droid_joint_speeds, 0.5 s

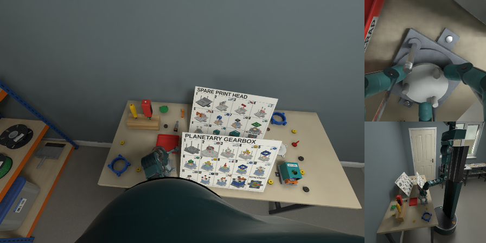R joints -10 -5 100 -20 -61 -148, 407 22 36, -2 0 -100, -95 31 2, 54, tips 0 -35 152, 30 18 152, -31 18 152. Torso joints 839. Base. Camera 100 -17 873, 55 -13 -82, -23 -97 0

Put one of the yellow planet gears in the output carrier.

[0.00, 0.00, 0.00, 0.00, 0.00, 0.00, 0.56, 0.000, -0.019, 0.002, 0.018, 0.011, 0.003, -0.019, 0.014, 0.003, 0.000, 0.000, 0.000, 0.000]
